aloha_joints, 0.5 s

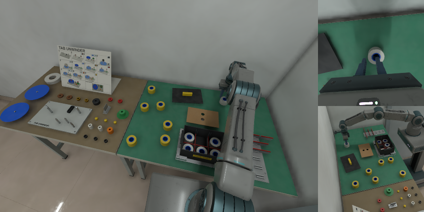R joints 12 73 -2 40 2 67 -10, 753 -160 866, 0 0 -100, -6 -100 0, 27. Torso joints 563. Base. Camera 0 163 1570, 64 11 -76, 17 -99 0
[0.217, 1.272, -0.028, 0.695, 0.029, 1.177, -0.173, 0.25, 0.563, 0.000, 0.000, 0.000]

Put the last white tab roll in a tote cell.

[0.220, 1.286, -0.025, 0.685, 0.030, 1.173, -0.179, 0.25, 0.563, 0.000, 0.000, 0.000]
